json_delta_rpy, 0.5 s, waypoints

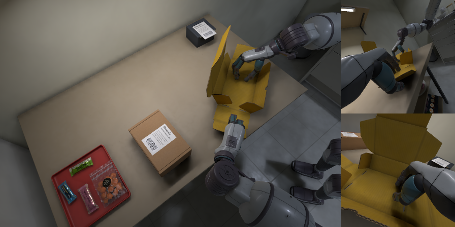R 746 -167 24, 9 35 -93, 100 -3 9, 24, tips 23 37 152, 30 83 154, 6 81 152. L 747 140 47, -2 -55 -84, -1 84 -55, 40, tips 21 -27 153, 30 -88 155, 6 -88 154. Base. Camera 867 478 776, 18 -42 -89, -95 -31 -4

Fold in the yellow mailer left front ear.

{"right": {"position": {"x": -1.2, "y": 0.9, "z": -11.8}, "rotation": {"roll": 0.3, "pitch": 0.7, "yaw": 0.0}, "grip": 0.25, "thumb": {"thumb_x": -2.2, "thumb_y": -3.9, "thumb_z": 0.9}, "index": {"index_x": 0.0, "index_y": 0.1, "index_z": 0.0}, "middle": {"middle_x": -0.7, "middle_y": 2.8, "middle_z": 2.5}}, "left": {"position": {"x": -0.8, "y": -49.5, "z": -10.7}, "rotation": {"roll": -3.7, "pitch": -0.2, "yaw": 0.1}, "thumb": {"thumb_x": 0.1, "thumb_y": 0.3, "thumb_z": 0.1}, "index": {"index_x": 0.0, "index_y": -0.2, "index_z": 0.0}, "middle": {"middle_x": 0.0, "middle_y": -0.1, "middle_z": 0.1}}, "base": {"forward": 0.1, "left": -0.1, "turn_left": 0.0}}
